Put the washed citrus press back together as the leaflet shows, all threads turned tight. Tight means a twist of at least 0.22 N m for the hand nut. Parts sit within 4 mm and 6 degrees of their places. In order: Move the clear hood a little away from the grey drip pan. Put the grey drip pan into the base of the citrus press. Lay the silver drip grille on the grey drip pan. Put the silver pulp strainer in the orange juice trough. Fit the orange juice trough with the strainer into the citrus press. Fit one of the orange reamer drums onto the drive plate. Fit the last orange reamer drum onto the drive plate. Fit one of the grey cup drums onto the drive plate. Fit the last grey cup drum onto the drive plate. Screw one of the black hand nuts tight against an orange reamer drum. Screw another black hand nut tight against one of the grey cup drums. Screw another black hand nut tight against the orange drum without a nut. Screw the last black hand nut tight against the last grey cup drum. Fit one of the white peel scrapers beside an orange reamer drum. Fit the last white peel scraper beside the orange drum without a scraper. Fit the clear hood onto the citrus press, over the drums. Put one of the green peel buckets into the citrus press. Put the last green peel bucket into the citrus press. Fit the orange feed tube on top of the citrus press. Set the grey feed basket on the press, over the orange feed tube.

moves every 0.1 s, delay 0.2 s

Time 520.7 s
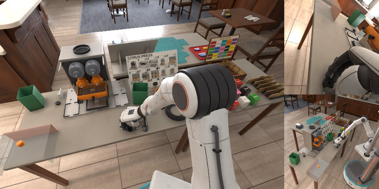C548 R481700357501600501403501523024t521542676i534589678m509586677r486558583l470558575e532551297

R489468504510490493500
R482468507517485490500r500502499l500501499
R476468510522481488500
R473468511525478486500
R473469513526478486500m499487495r499502499
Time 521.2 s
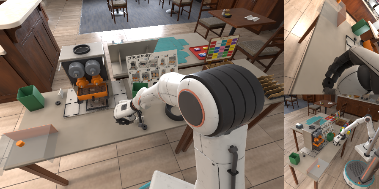C548 R474683363512595527401512502024t521542676i534589678m509586677r486560580l469560573e530542284

R472470514527479487500
R471471516528479488500
R471473517528479488500
R471475519529480488500
R471479519527481489500
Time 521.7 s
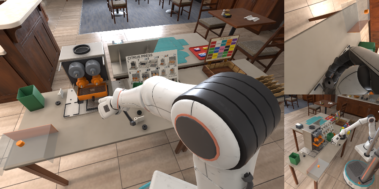C548 R459666374511564576413543477024t521542676i534589678m509586677r485561579l469560572e526539274

R472482518525482491500
R473484519525483492500
R472486519524483493500
R475491520522485494500
R478494519519487495500
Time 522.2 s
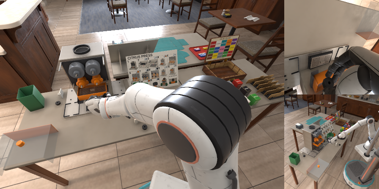C548 R441654387489521597431568477024t521542676i534589678m509586677r485561579l469560572e519543277

R483496518513490497500
R489498517509493498500
R496500511
hold
Rt502529491
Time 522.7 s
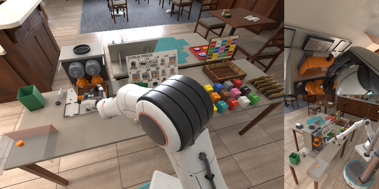C548 R431650396474500596438577483024t521542676i534589678m509586677r485561579l469560572e514548284

R502500500
R501500501
R500501506500499500500
R499502511
R498501510
